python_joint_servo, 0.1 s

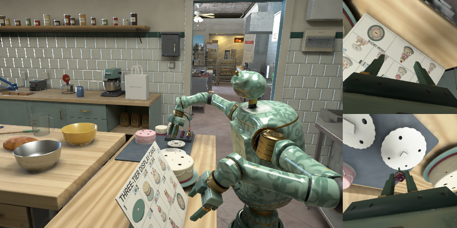R joints 123 70 -105 122 116 -82 42, 482 -272 139, 30 22 -93, -57 82 0, 27. L joints 108 108 -91 132 115 -70 49, 400 401 134, 51 -28 -81, -3 94 -34, 80. Torso joints 256. Base. Camera 473 1105 637, 1 -97 -26, -100 -1 1
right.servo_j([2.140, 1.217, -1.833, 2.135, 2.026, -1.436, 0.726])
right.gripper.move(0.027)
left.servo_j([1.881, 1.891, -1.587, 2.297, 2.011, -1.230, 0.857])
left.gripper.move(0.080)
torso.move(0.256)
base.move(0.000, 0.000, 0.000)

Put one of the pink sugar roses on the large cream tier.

right.servo_j([2.134, 1.054, -1.816, 2.111, 2.004, -1.409, 0.858])
right.gripper.move(0.000)
left.servo_j([1.882, 1.893, -1.584, 2.298, 2.015, -1.232, 0.856])
